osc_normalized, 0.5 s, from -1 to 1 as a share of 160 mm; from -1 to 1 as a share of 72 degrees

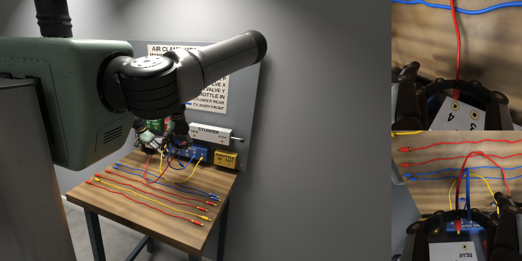R 449 -103 184, 18 0 -98, -1 100 0, 0, tips 0 -8 127, 23 78 145, 0 9 131, -23 77 145. L 566 122 42, 17 -33 -93, 0 94 -34, 0, tips 0 10 127, 23 -78 145, 0 -7 129, -23 -79 145. Base. Camera -295 -495 604, 85 37 -37, 41 -91 3

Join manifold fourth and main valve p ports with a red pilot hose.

[0.000, 0.000, 0.000, 0.000, 0.000, 0.000, 1.00, 0.000, 0.000, 0.000, 0.000, 0.000, 0.000, 0.000, 0.000, 0.000, 0.000, 0.000, 0.000, 0.079, 0.007, 0.003, 0.000, 0.000, 0.000, 1.00, 0.000, 0.000, 0.000, 0.000, 0.000, 0.000, 0.000, 0.000, 0.000, 0.000, 0.000, 0.000, 0.000, 0.000, 0.000]
